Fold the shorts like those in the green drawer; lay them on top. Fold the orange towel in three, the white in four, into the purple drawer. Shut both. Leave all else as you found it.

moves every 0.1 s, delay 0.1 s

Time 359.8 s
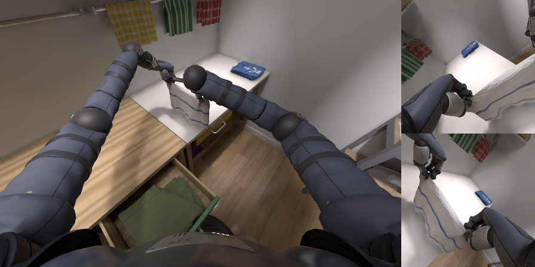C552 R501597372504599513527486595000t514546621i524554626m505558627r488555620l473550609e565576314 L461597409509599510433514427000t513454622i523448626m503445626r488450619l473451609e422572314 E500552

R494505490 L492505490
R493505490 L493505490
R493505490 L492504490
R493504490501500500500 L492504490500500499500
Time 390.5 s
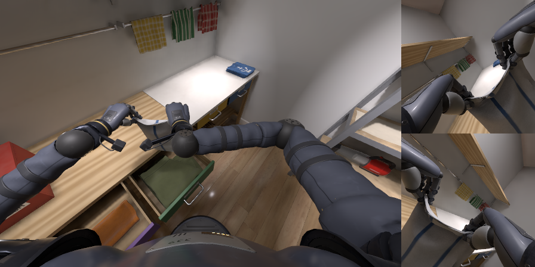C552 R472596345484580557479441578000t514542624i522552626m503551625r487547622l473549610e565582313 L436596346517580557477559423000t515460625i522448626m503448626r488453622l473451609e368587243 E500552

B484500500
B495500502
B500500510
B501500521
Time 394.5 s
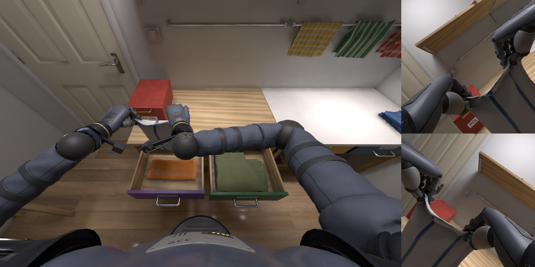C552 R472599344484580557479440577000t513542624i522551626m503551625r487547622l473549610e565582311 L436599344517580557477560423000t515460625i522448626m503448626r488453622l473451609e368588240 E500552

R501520488503500501500 L500520489503500499500
R501520488503500501500e499510495 L500520488503500499500
R501520488503500500500 L500519488503500499500
R500518487503500500500 L500518487
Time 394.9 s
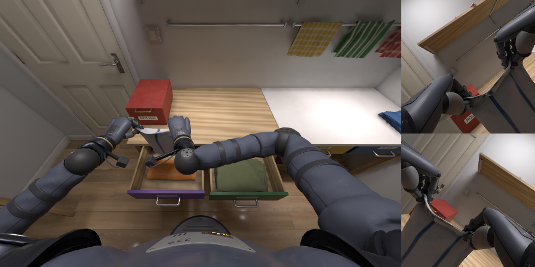C552 R473608339483577561480437575000t513542624i522551626m503551625r487547622l473549610e565588309 L436608339518577561478564426000t515460625i522448626m503449626r488453622l473451609e372595230 E500552

R500516485502500501500 L500516485502500500500
R500514484502500501500 L501515484503500499500
R500515483502500500500 L501515483
R500514482503500501500 L500515483502500499500
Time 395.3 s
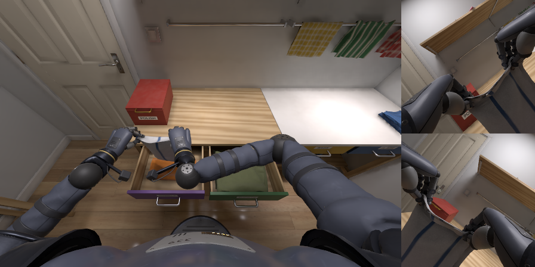C552 R473614333483575564480434572000t513542624i522551626m503551625r487547622l473549610e565593306 L436615333519575564479566428000t515460625i522448626m503449626r488453622l473451609e377600219 E500552

R500514483 L500514483502500499500
R500514482502500500500 L500514482502500500500
R500513482502500500500e499520485 L500513482502500500500
R501512480e501526480 L500512480
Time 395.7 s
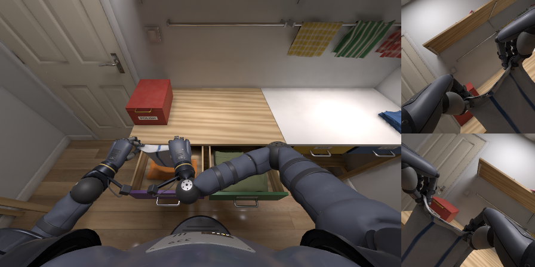C552 R473620326482573566481432570000t513542624i522551626m503551625r487547622l473549610e563599303 L436620327520573565479568430000t515460625i522448626m503449626r488453622l473451609e384602208 E500552

R501512479e501526478 L500511478
R500511478e500525477 L500510478
R500511477e500524475 L500511477
R500511477e500523474 L500511477
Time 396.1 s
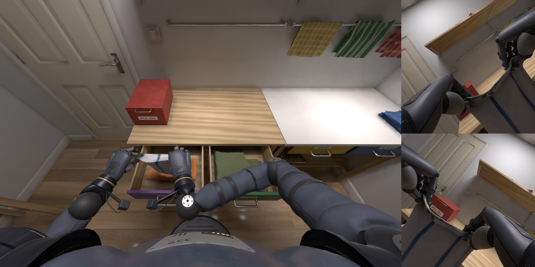C552 R472625316482572567481431570000t513542624i522551626m503551625r487547622l473549610e563610294 L436625317520572566479569431000t515460625i522448626m503449626r488453622l473451609e389601196 E500552

R500510478e500520475 L500510478
R500506486e500512484 L500506486
hold
hold
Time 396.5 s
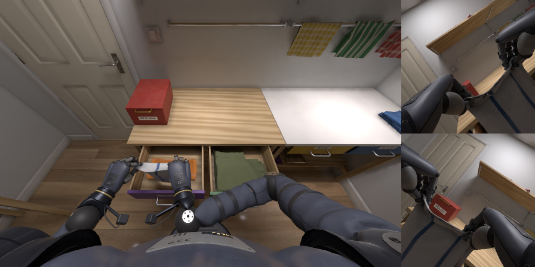C552 R472629309482572567481431570000t513542624i522551626m503551625r487547622l473549610e563618284 L435629310520572566479569431000t515460625i522448626m503449626r488453622l473451609e395598187 E500552

hold
hold
L501500499501500500500
R501500499
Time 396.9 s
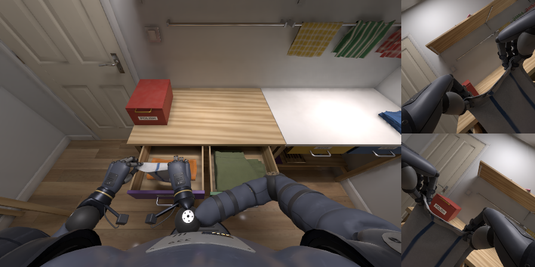C552 R472629309482572567481431570000t513542624i522551626m503551625r487547622l473549610e563618284 L436629309520572566479569431000t515460625i522448626m503449626r488453622l473451609e395598187 E500552

hold
hold
hold
hold
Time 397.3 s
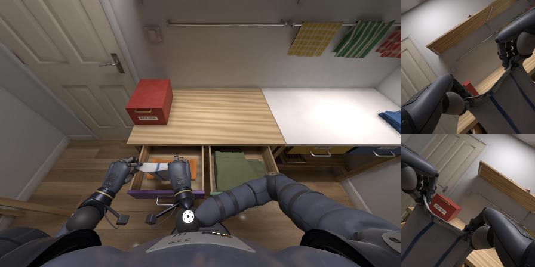C552 R472629309482572567481431570000t513542624i522551626m503551625r487547622l473549610e563618284 L436629309520572567479570431000t515460625i522448626m503449626r488453622l473451609e395598187 E500552

L500499500
hold
hold
hold
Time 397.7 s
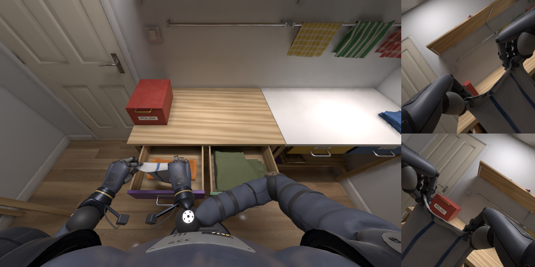C552 R472629309482572567481431570000t513542624i522551626m503551625r487547622l473549610e563618284 L436629309520572567479570431000t515460625i522448626m503449626r488453622l473451609e395598187 E500552

hold
hold
hold
hold
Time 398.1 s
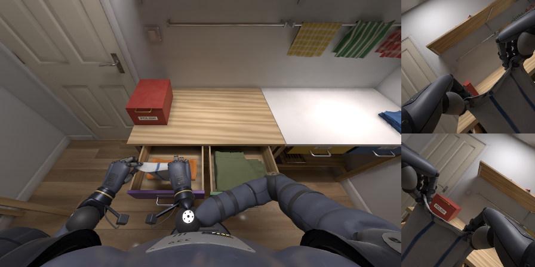C552 R472629309482572567481431570000t513542624i522551626m503551625r487547622l473549610e563618284 L436629309520572567479570431000t515460625i522448626m503449626r488453622l473451609e395598187 E500552

hold
hold
hold
hold
